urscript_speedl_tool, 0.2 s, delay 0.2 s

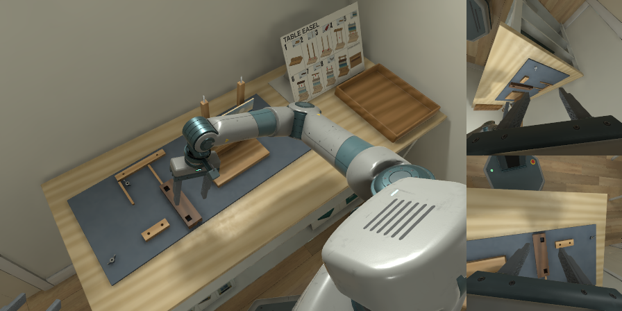R -135 902 469, -19 97 -17, -90 -24 -37, 75. L -455 826 155, 13 62 77, -99 1 16, 77. Base. Camera 1061, -1 82 57, 100 1 0

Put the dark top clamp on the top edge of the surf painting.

speedl(in_tool([-0.095, 0.005, 0.146, 0.29, -0.04, -0.29]), a=5) # right
rq_move(105) # right
speedl(in_tool([0.000, 0.000, 0.000, 0.00, 0.00, 0.00]), a=5) # left
rq_move(102) # left
set_base([0.000, 0.000, 0.00])
